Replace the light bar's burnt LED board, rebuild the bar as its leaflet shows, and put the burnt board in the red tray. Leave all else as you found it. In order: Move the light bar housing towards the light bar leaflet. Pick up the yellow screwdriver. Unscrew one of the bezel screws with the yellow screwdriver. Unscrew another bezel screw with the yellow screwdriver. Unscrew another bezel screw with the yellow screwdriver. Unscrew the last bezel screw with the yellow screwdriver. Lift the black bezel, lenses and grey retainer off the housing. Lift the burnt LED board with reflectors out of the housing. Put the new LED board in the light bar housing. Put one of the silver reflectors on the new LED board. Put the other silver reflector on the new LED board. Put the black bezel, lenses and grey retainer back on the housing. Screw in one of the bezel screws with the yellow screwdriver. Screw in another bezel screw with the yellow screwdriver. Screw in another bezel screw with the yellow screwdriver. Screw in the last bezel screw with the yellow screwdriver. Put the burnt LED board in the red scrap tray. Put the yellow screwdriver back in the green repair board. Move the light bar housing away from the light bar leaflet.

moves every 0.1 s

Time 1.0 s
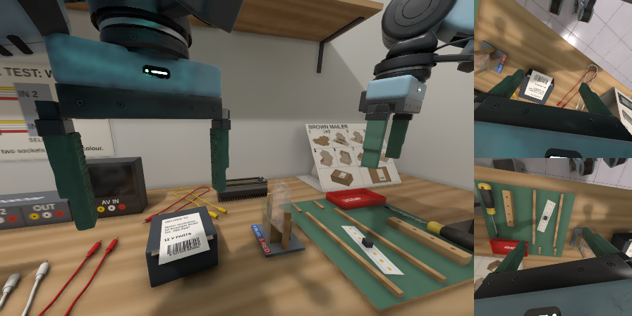C513 R570517320500600499416500445110e619489267 L486520288499600500416499445110e438500239 E466513

hold
R500498500 L500498500
R500494499e503498503 L500494499e501494499
R501488499e506494506 L501488499e502488497
R501484499e506488505 L501483499e502482496
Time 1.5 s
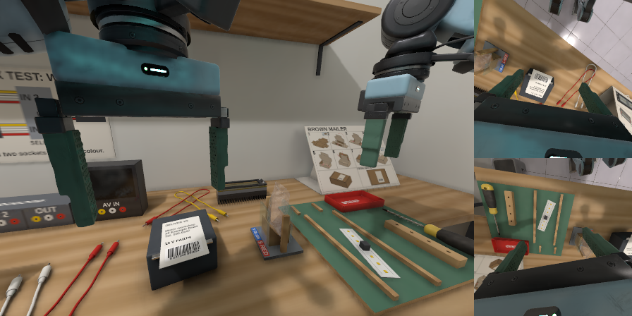C513 R570517320500600500416500445110e619490269 L486519288499600500416499445110e438500239 E466513

R501480499e504483504 L501480499e503480496
R500476499e502480503 L500476500e505478496
R500474500e501479503 L500474500e507477496
R500475500e500479502 L500475500501500500500e506477496
R500477500501500500500e501480501 L500478500e504478496
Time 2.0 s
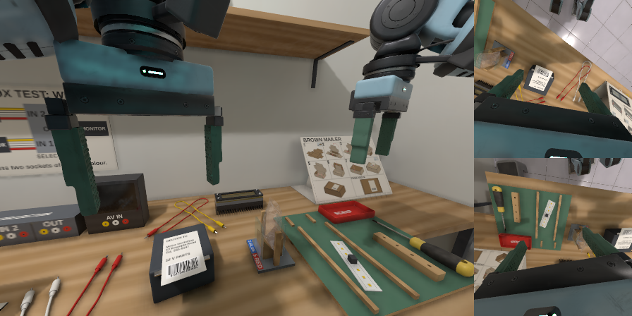C513 R568516324500600500416500445110e618494274 L484519291499600501416500445110e439502240 E466513

R499480500e501481500 L500479500e504479497
R499481501e501481501 L500481500e504480497
R500480501e500481501 L500480500e504480497
R500481500e501481500 L499481500e504480497
R500481500e501482500 L500482500e504481498
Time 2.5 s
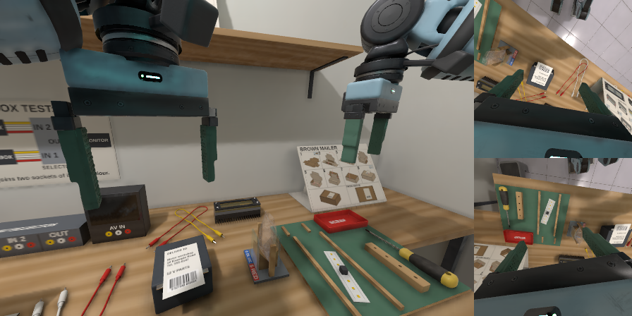C513 R566517327500600500416500445110e616494277 L482519294499600501416500445110e439502241 E466513

R500482500e501482501 L500482500e504481498
R500481500e500482500 L500480501e505480498
R500481500e500482500 L500481500e504481498
R500480500e500482500 L500481500e504481498
R500481500e500482501 L500482500e503481498
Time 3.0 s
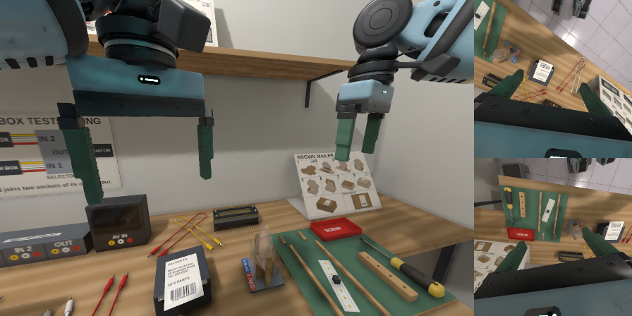C513 R564517329500600500416500445110e614495280 L480519297499600501416500445110e440502242 E466513

R500482500e501482501 L500481500e504480498
R500481500e500481500 L500480500e504480498
R500480501e500480500 L500480500e504480498
R499479500e500480501 L499480500e504480498
R499480500e500481501 L499480501e504480498
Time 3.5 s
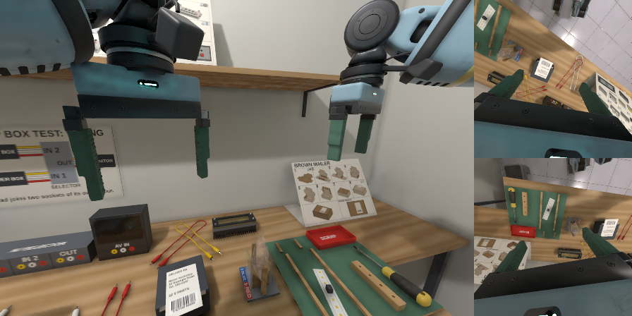C513 R562517332500600500416500445110e612496283 L478520299499600501416500445110e440503243 E466513

R500482501e501481501 L499482501e503481498
R500487501e503483502 L500487501e500483499
R499493501499500500500e503488503 L500493501499500500500e499488499
R499498501 L499499501e499495500
Le500501500
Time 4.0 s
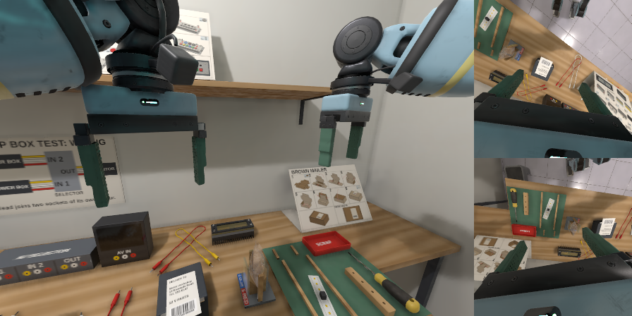C513 R560521334500600499416500445110e612496286 L477524302499600499416499445110e439504245 E466513

hold
hold
hold
E501502
E509519
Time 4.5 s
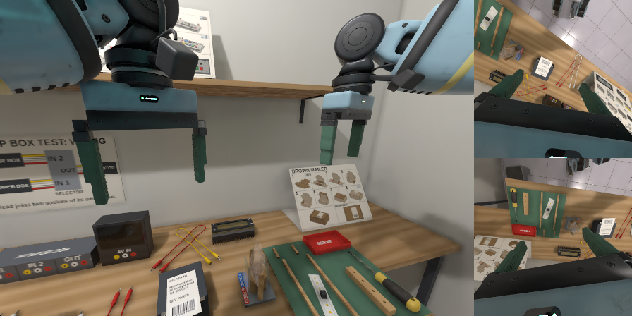C513 R561520334500600500416500446110e612496286 L477523302499600500416499445110e439503245 E467514

E523547
R500500500 E537576
E543590
E539581
E526554
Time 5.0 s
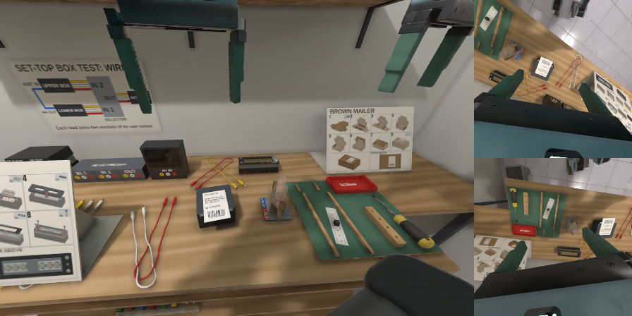C533 R578512325500600500408500460110e620488268 L490515307499600500408499460110e443495257 E476534

hold
hold
hold
hold
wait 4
L502500499500500498500
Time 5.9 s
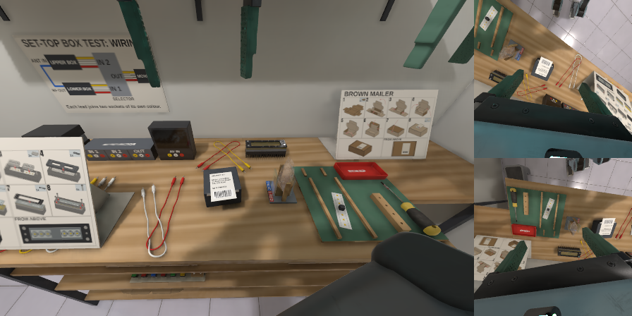C539 R582510322500600500406500465110e622486264 L494513308499600500406499465110e444493261 E479539

L504500499499501496500
L506500499499502494500
L508501498499502492500e493499500
L510500497498502490500e491499498
L513499495498503488500e490500499
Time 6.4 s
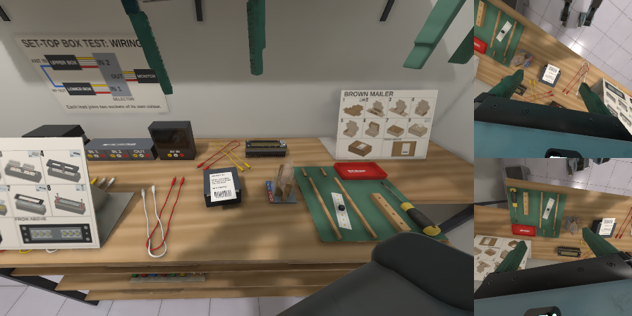C539 R582510322500600500406500465110e622486264 L498513307514599497406512468110e441494261 E479539

L515498494497503486500e489503500
L516496493496503484500e488503500
L517493493495502482500e486504500
L518490491495502481500e484504499
L518486489494501479500e483505500
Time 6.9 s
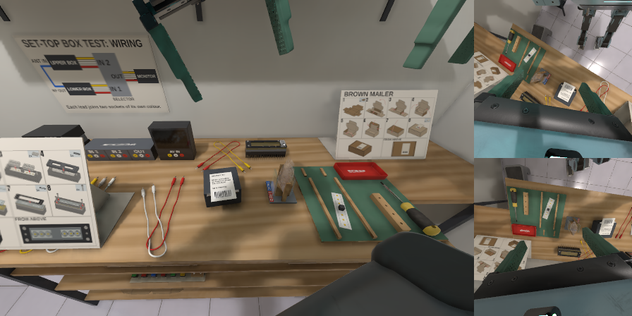C539 R582510322500600500406500465110e622486264 L507510303544589488413539470110e434496261 E479539

L518482489493500477500e481506499
L517478489492500475500e480506498
L515473489490499474500e480506498
L512468489488497473500e479507498
L509463491487496473500e478508497
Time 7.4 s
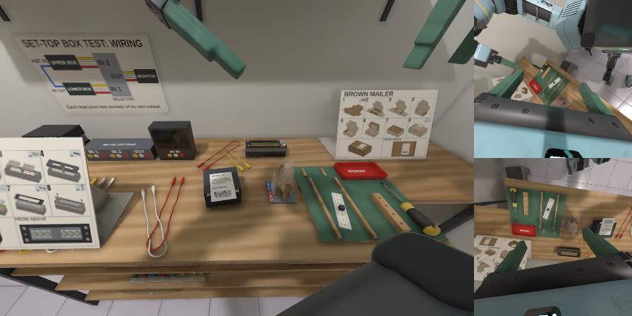C539 R582510322500600500406500465110e622486264 L516495297580555476440568457110e424498260 E479539

L504460494486495472500e478509497
L500455498484494472500e477510494
L494454502482492472500e477510495
L488452507481491472500e476509492
L482454512480489473500e477510493
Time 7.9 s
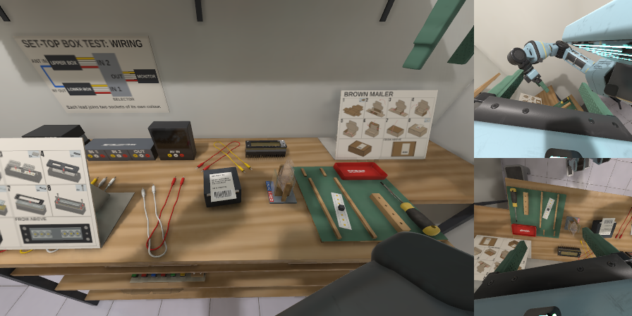C539 R582511322500600500406500465110e622486264 L513471298598500481486569429110e412503257 E479539

L477457519477488474500e477511491
L471461524475488474500e477510490
L466469529474487476500e477510489
L463478532472486479500e478509488
L460489536470487481500e479511488
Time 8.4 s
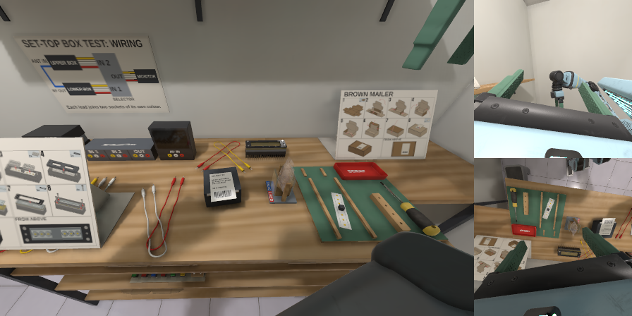C539 R582511322500600499406500465110e622486264 L496454312589458517529523407110e400508252 E479539

L460499536469487483500e480511488
L460511536468488485500e480511487
L461522533467489487500e481510486
L464532529466490489500e482510485
L468540523465491492500e483510485
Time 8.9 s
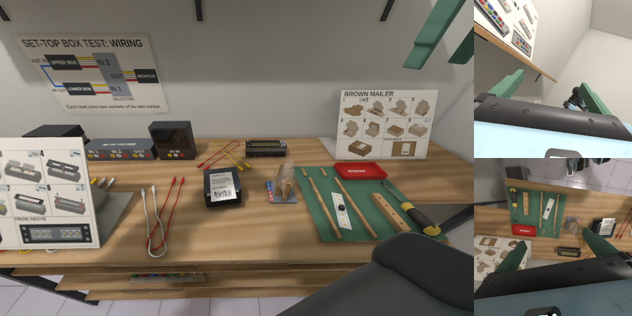C539 R582510322500600499406500465110e622486264 L475464330570463561546458422110e389513244 E479539

L473546516465492495500e485507485
L477549508466493497500e485506483
L482552500468495499500e488505485
L486553492469497501500e489504485
L490552485470499503500
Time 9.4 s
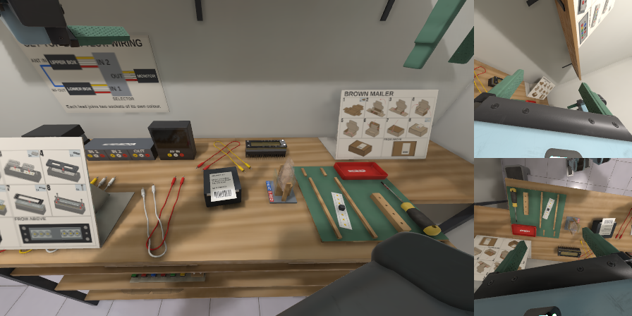C539 R582510322500600499406500465110e622486264 L465492331563506578551421466110e382517236 E479539

L493549478472501504500
L495548473473502505500
L495544470475503505500
L496540467476504505500e493501487
L497536465478505505500e495500489
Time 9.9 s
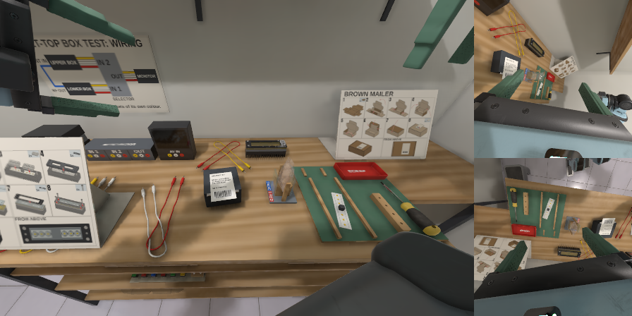C539 R582510322500600500406500465110e622486264 L462514317563543564557418499110e377519229 E479539

L498531464480505505500e495500489
L498528464481505504500
L497523466484506504500
L497520469486506504500
L498516472487505503500
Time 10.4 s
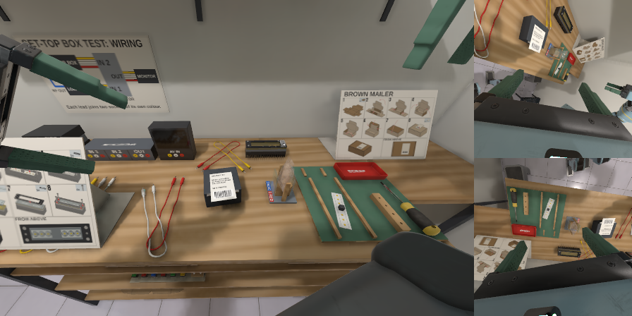C539 R582511322500600500406500465110e622486264 L460530296564567538565427520110e374521224 E479539

L499513475489505502500e499499495
L498510479491504502500
L498507483493503502500
L499505488495502502500
L499504493497502501500
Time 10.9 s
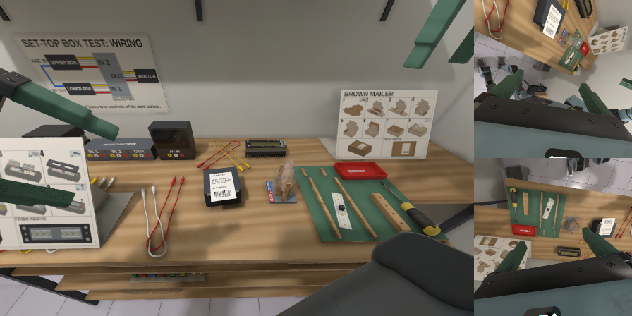C539 R582510322500600500406500465110e622486264 L459534287563573525568432526110e373521221 E479539

hold
hold
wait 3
R501500501501499501500
R503500501
R505501501502498501500
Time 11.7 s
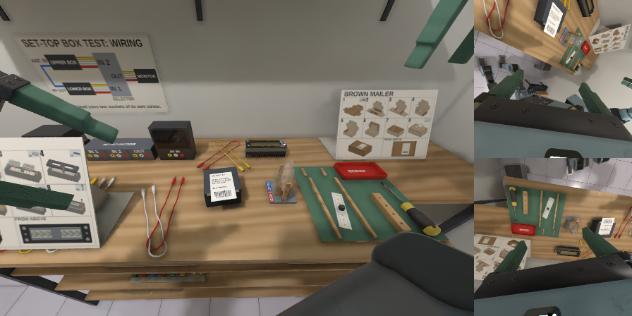C539 R583510322499600500407499464110e623487264 L459534287563573524569432526110e373522221 E479539

R506502502503498501500e505503494
R506502503504497502500e506502493
R507501503505496502500e507504493
R508502504505496502500e509506493
R510503504506495502500e509508493
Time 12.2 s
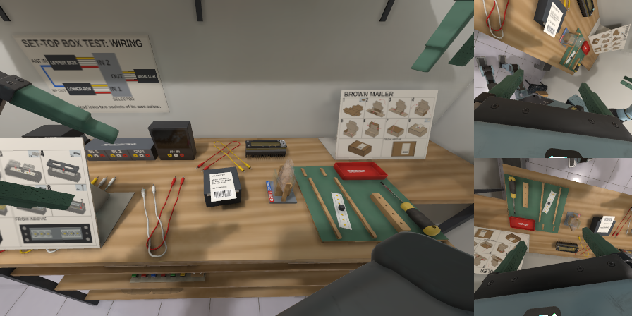C539 R587512324496600508409499458110e626490261 L459534287563573524569432526110e373522221 E479539

R510503505507494502500e511509491
R510503505507494502500e511510491
R511503506508493503500e512511491
R511505507509492503500e513514491
R511504508510492502500e513515491
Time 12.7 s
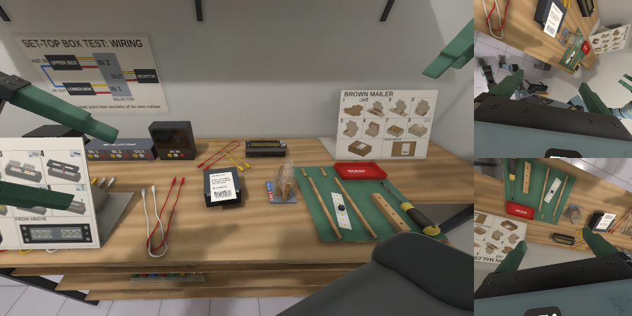C539 R592514327489597522415502447110e633496256 L459534287563573524569432526110e373522221 E479539

R510505508511491501500e513516492
R509505509512490501500e513517492
R508505510512489501500e513519493
R507505510513488501500e513520494
R505504511514487500500e512521495
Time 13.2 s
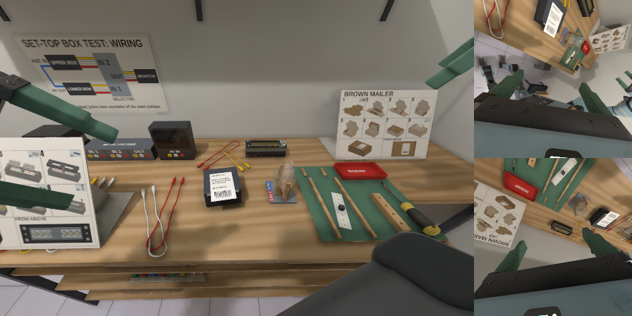C539 R597517332481590540427514433110e640506252 L459534287563573524569432526110e373522221 E479539

R502504512515486499500e511522497
R499504513515486498500e511524499
R496502513517485498500e510524501
R493500514518484497500e509525502
R490498513519484496500e507525505
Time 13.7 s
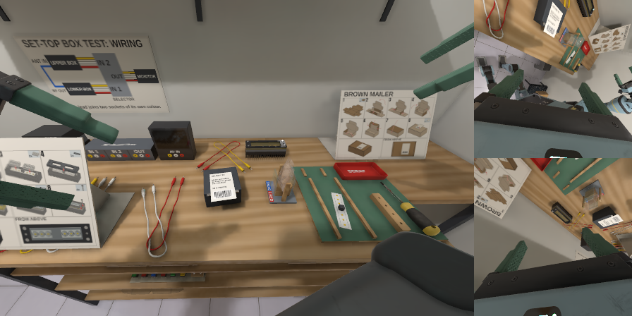C539 R595518339469575558449539423110e645518252 L459534287563573524569432526110e373522221 E479539

R486496513520483495500e506525507
R483492514522484495500e505523508
R483480520527490497500e503519509
R484464523532496500500e501514509
R484454520534497501500e501512507
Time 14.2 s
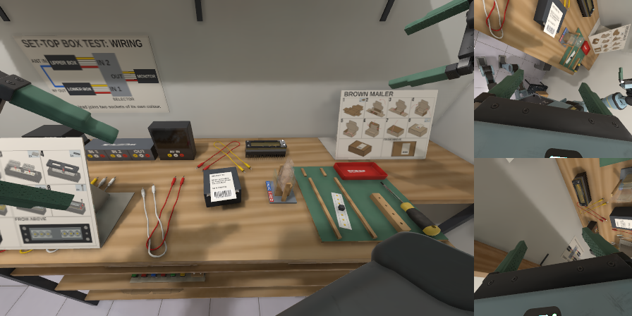C539 R587509349459545579469575442110e648530256 L459534287563573524569432526110e373522221 E479539

R485449514534498504500e500509506
R485445507534498507500
R484443498533496507500
R482444488533494506500
R479447479533491505500
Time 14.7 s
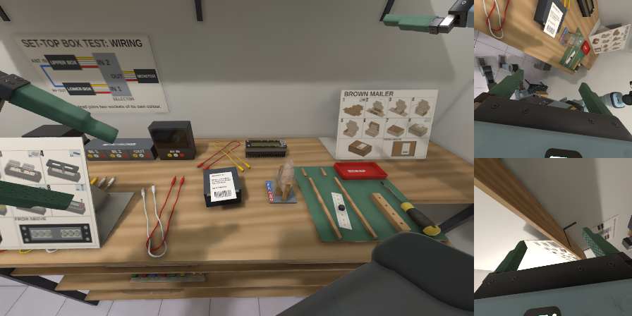C539 R578479351452487587464593494110e647534260 L459534287563573524569432526110e373522221 E479539

R476451469533489504500
R475459464532488502500
R476471467530488498500
R476483471529489494500
R473493470529488492500
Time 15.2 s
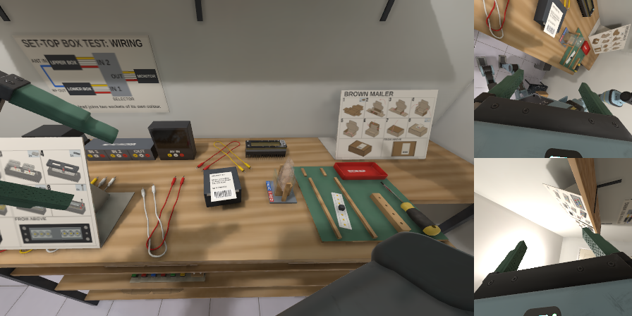C539 R564460334435446553462584539110e647537265 L459534287563573524569432526110e373522221 E479539

R469502468528487490500e496506516
R467511466526487487500e496506516
R466520465525487485500e495504515
R467529466524487483500
R468537468523486480500
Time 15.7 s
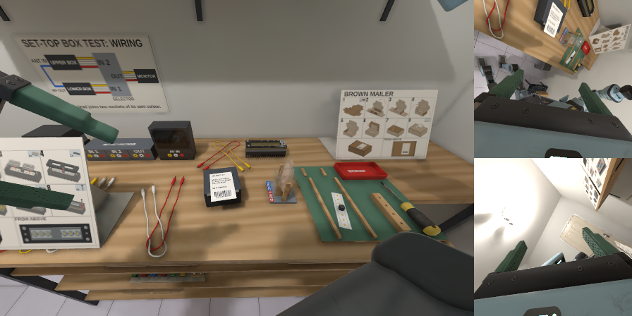C539 R546468315414450508467566568110e644540272 L459534287563573524569432526110e373522221 E479539

R471544471521487478500
R474550476520488477500
R478555480518488476500e492499513
R483558484517489475500e494496512 Le501498499
R489559488516490474500e494496511 Le501499500
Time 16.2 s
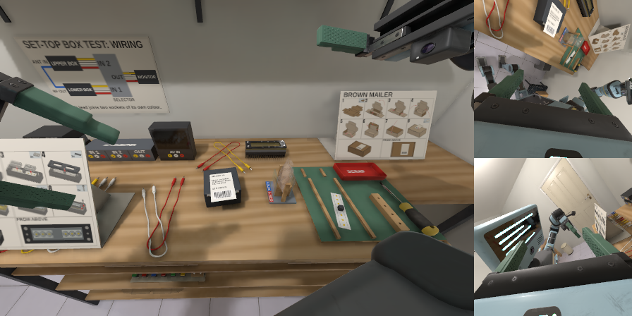C539 R533496303403494475475551583110e640541280 L459535287563573525569432526110e373522221 E479539

R494560493515492473500e493497512 L500501499e501501500
R499559498514493472500e493496512 Le500501499
R505556503513494473500e493496510
R509552506512495473500e493495510
R513549509511497473500e493494509
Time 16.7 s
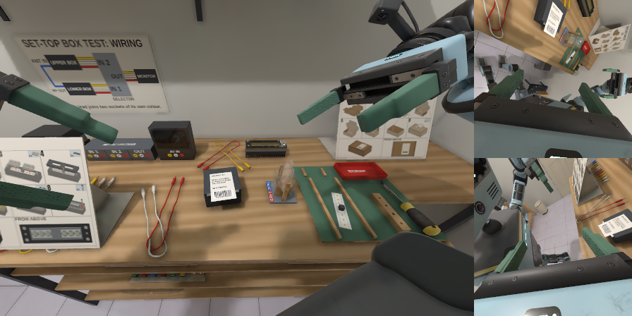C539 R533527302418548468487538592110e637538285 L459534286563573524569432526110e373521221 E479539

R516544512511498474500e494495509
R520540514510498475500e494495508
R522535515509499476500e494494507
R522529515509501478500e495493505
R523524515508501479500e495493505
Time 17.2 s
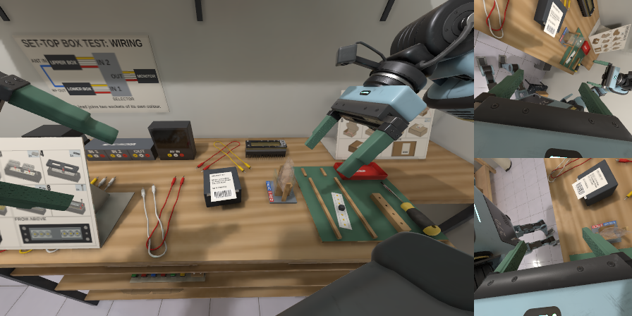C539 R544547309449583479499524597110e634535289 L459534286563573524569432526110e373521221 E479539

R523520515507501480500
R522516515507502481500
R522513513507503483500
R520509512506503485500
R518506511505502486500e498494502 L500500500
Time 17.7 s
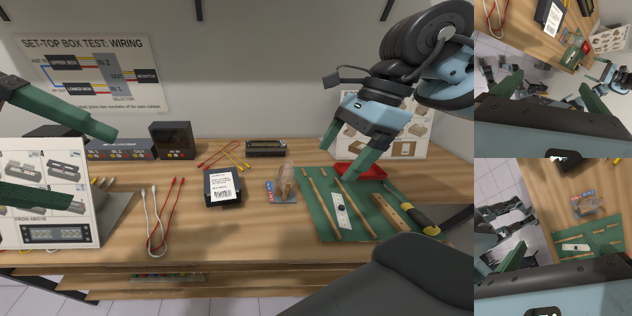C539 R556556317479597492509511599110e632533291 L459534287563573524569432526110e373521221 E479539

R516504510505502488500
R514503508504502490500
R512503506503502491500
R510502505503502493500
R507501504502501495500
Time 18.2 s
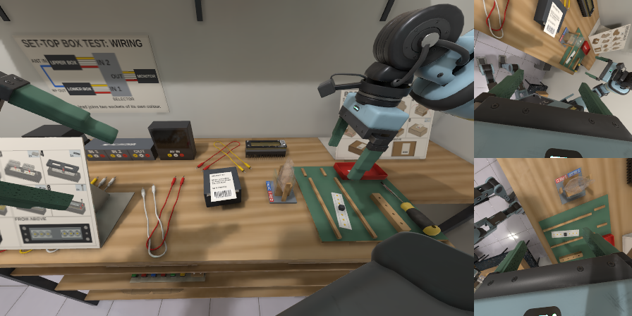C539 R564557321497600499514501599110e631531292 L459534287563573524569432526110e373521221 E479539

R504500503501501497500
R502500501
hold
hold
hold
B501499504
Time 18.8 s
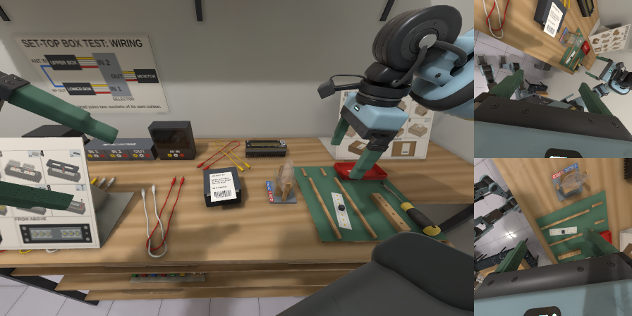C539 R565557322500600500515500599110e631531292 L459534287563573524569432526110e373521221 E479539

B505498517
B510496535
B513495547
B513494548
B511495539
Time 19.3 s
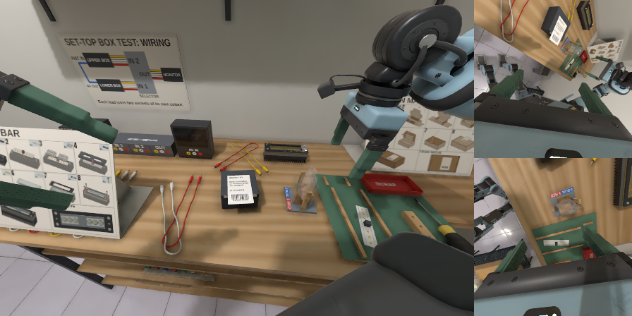C539 R565557322500600500515500599110e631531292 L459534287563573524569432526110e373521221 E479539

B506497521
hold
hold
hold
hold
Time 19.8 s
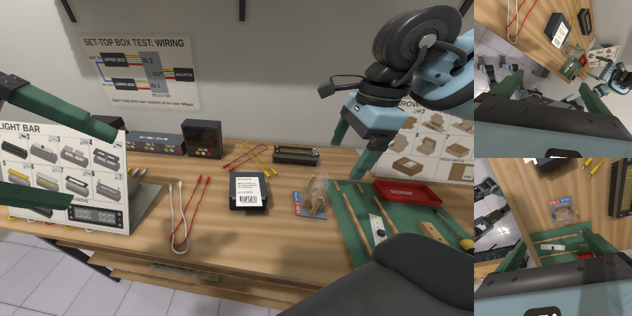C539 R565557322500600500515500599110e631531293 L459534287563573525569432526110e373521221 E479539

hold
R500502508500500500470
R499504516
R498508529
R498511540
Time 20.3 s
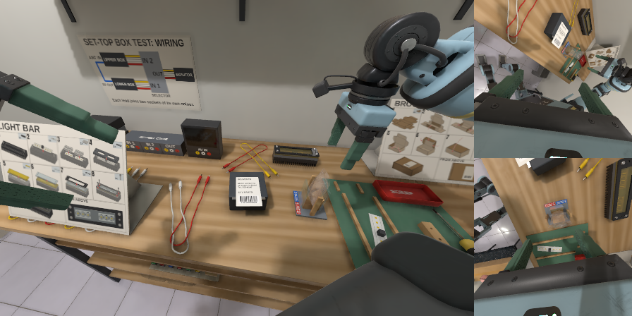C539 R564559329500600500515500599080e629531295 L459534287563573524569432526110e373521221 E479539

R498512547
R497513551
R497513553e478495519
R497514552
R497514549
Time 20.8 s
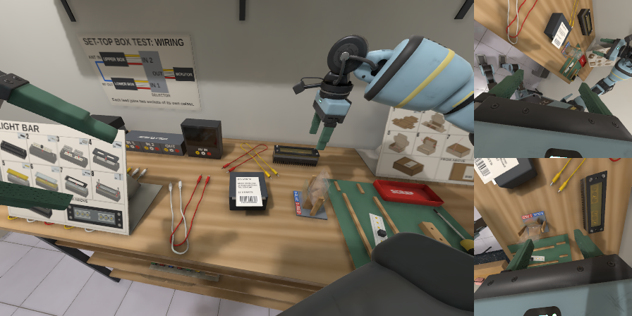C539 R563566356500600499515501599080e618530304 L459534286563574524569432526110e373521221 E479539

R498517546
R498520542
R498522538
R498523536
R498523535
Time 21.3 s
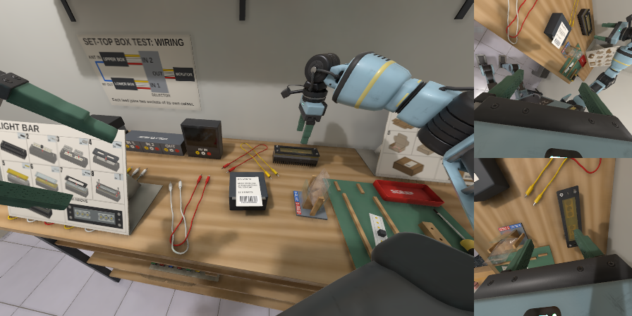C539 R562577378500600499515501599080e605532314 L459534286563574524569432526110e373521221 E479539

R498522533
R498520530
R498515522
R499508513
R499503506
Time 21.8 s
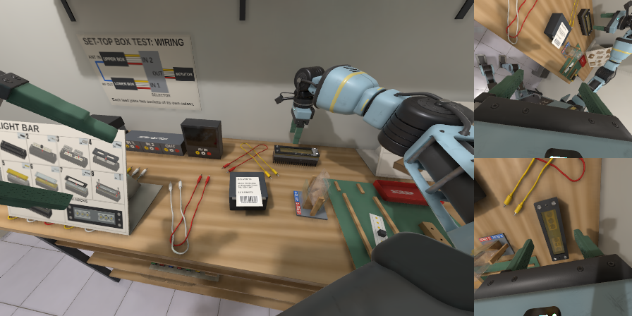C539 R562585390500600499515501599080e592536320 L459534286563573524569432526110e373521221 E479539

hold
R500500500
hold
hold
hold
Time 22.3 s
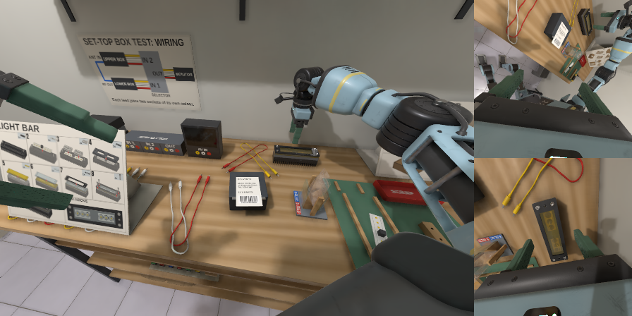C539 R562586391500600500515500599080e591536320 L459534286563573524569432526110e373521221 E479539

R502504500
R505509499
R509516497
R512523496
R513526496
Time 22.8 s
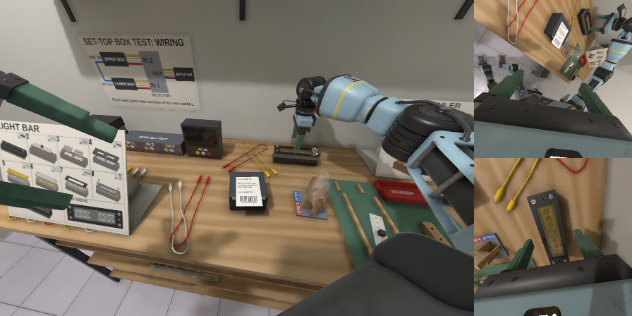C539 R566594390500600500514500599080e595539319 L459534286563573524569432526110e373521221 E479539

R510525497
R506524498
R502524499
R501522500e499507501
R500521500e498505501
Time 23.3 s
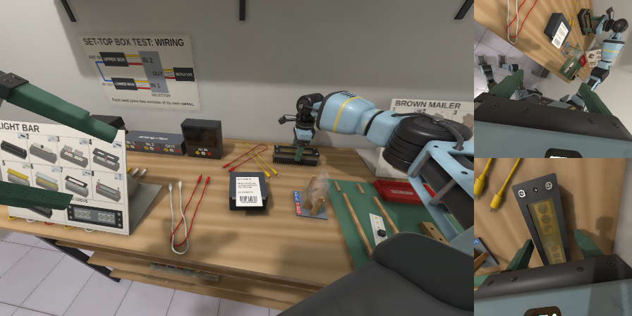C539 R568606389500600500514500599080e598545318 L459534286563573524569432526110e373521221 E479539

R500516500
R500513500
R500508500
hold
R500500500
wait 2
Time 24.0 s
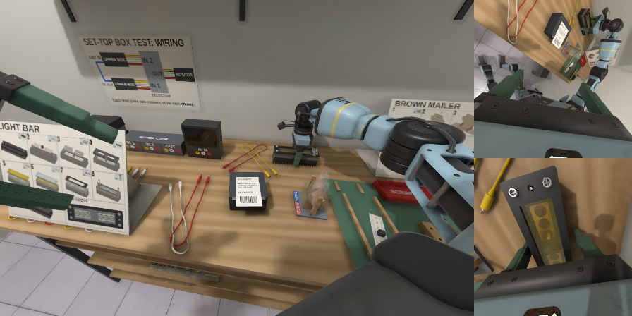C539 R568612389500600500514500599080e597547318 L459534287563573524569432526110e373521221 E479539

R499500500500500501460
R500500500500500500460
R500500500500500500460
R500500500500500500460
R500500500500500500490
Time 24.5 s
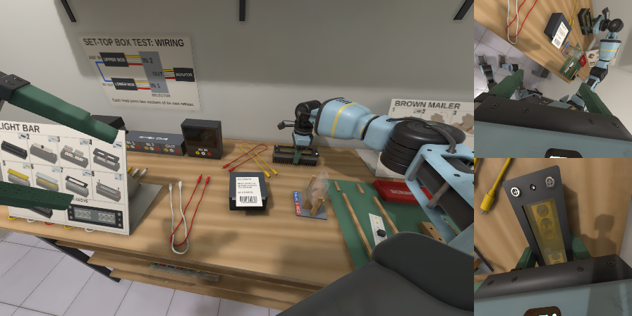C539 R568612389500600500514500599056e598547318 L459534287563573524569432526110e373521221 E479539

R500500500500500500490
R500498500500500500490
R500495500
R498487499
R495475497
R489465494
R484459490
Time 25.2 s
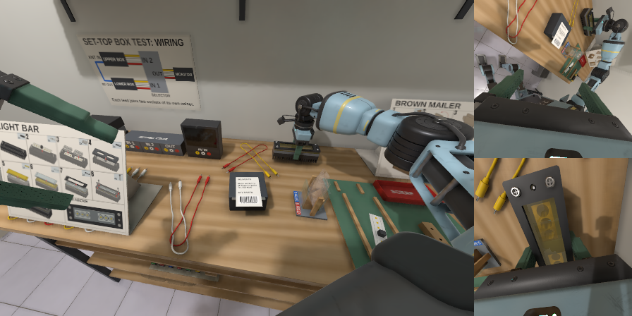C539 R567606388500600500515500599056e599543317 L459534287563573524569432526110e373521221 E479539

R477461485500499500500
R470466479
R464472474
R460474471
R459478469
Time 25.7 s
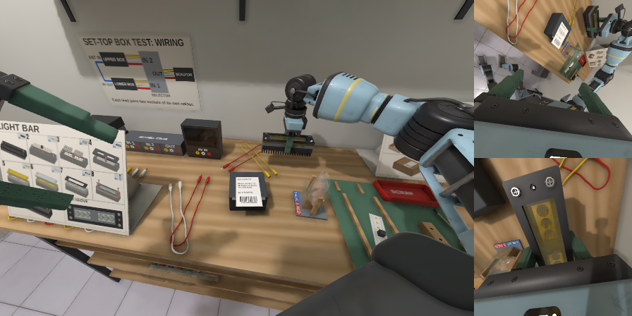C539 R552589378500600500514500599056e599537317 L459534287563573524569432526110e373521221 E479539

R459481466e493489502
R462485462e495491501
R464490458e494493502
R465494456e495494501
R465495455e490495503
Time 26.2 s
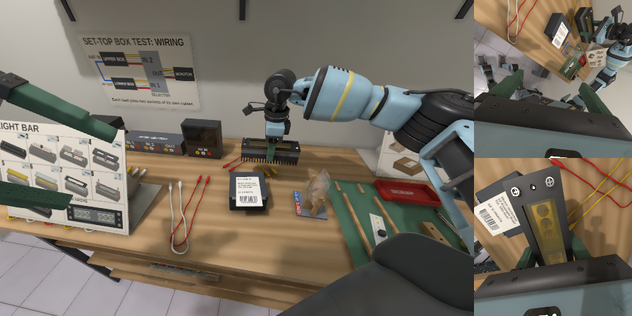C539 R529582355500600500514500599056e597532317 L459534286563573524569432526110e373521221 E479539

R465495455e487495504
R467497454499500500500e486495504
R470498453e484494505
R472499452e484495504
R474501451500501500500e481496504
